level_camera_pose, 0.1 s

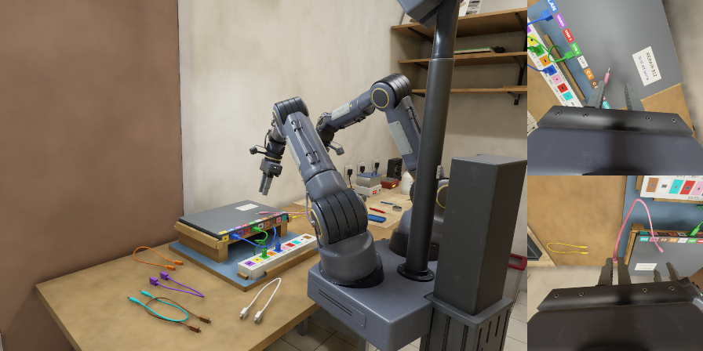R 188 271 1327, -28 94 20, -58 0 -82, 8. L 7 333 1278, -25 97 -8, -29 0 96, 36. Base. Camera 543, 0 21 98, 100 -2 0
R547568582472594520442500418008 L502583569475597492471500596036 B500500500

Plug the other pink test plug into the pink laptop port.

R547568582472594520442500418000 L501583569
